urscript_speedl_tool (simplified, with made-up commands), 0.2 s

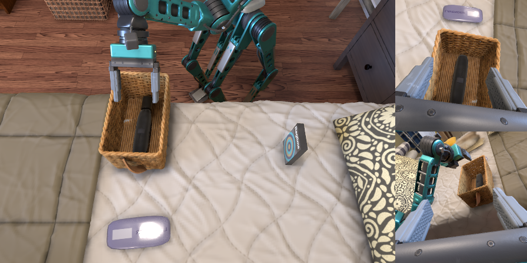R -242 401 746, 25 27 -93, -91 38 -14, 94. L -137 519 357, -2 74 -67, -100 0 2, 83. Camera 1443, 2 89 45, 100 -3 0

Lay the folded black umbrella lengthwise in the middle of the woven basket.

right: speedl(in_tool([0.000, 0.000, 0.000, 0.00, 0.00, 0.00]), a=5)
right: rq_move(0)
left: speedl(in_tool([-0.004, -0.112, -0.137, -0.02, 0.37, 0.00]), a=5)
left: rq_move(31)
